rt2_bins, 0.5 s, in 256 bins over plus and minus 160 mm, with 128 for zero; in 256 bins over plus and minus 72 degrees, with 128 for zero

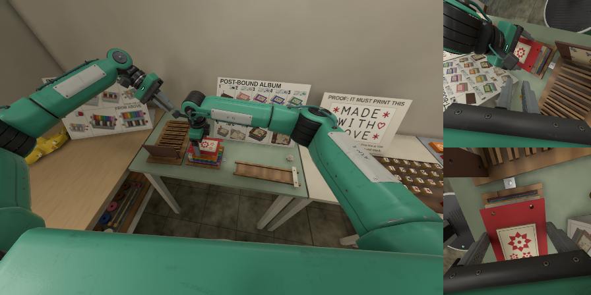R 562 124 888, 1 0 -100, 99 -11 1, 99. L 623 246 1036, -18 -69 -70, -13 72 -68, 17. Camera 133 7 1391, 64 4 -77, 6 -100 0

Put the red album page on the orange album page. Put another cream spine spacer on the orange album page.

0 128 129 114 128 128 128 37 120 146 124 144 130 161 216
